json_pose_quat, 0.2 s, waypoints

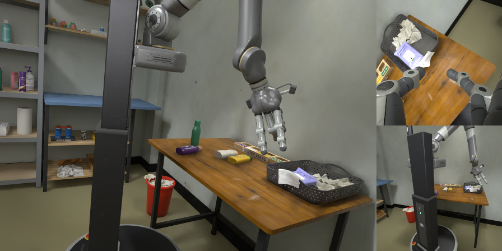R 473 -327 1011, 57 -3 -82, -55 -76 -36, 44, tips 0 -41 176, 30 125 157, 0 26 178, -30 125 157. Base. Camera -46 -1096 1162, 23 95 -19, 97 -21 13
{"arm": {"position": [0.473, -0.327, 1.011], "rotation": [0.091, -0.892, 0.338, -0.287], "gripper": 0.044, "thumb": [0.000, -0.041, 0.176], "index": [0.030, 0.125, 0.157], "middle": [0.000, 0.026, 0.178], "ring": [-0.030, 0.125, 0.157]}, "base": [0.000, 0.000, 0.000]}

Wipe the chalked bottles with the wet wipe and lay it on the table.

{"arm": {"position": [0.495, -0.309, 1.010], "rotation": [0.089, -0.905, 0.342, -0.236], "gripper": 0.031, "thumb": [0.000, -0.029, 0.176], "middle": [0.000, 0.023, 0.178]}}
